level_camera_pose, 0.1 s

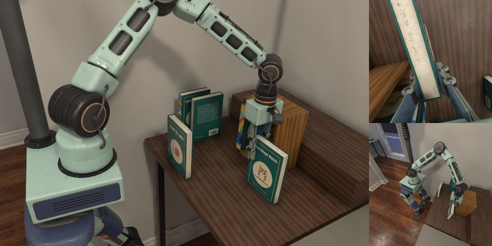R 241 618 839, 0 100 0, -86 0 -51, 26. Base. Camera 752, 1 53 85, 100 -2 0
R560654460500600500414500449026 B500500500

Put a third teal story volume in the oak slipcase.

R560654460500600500414500449001
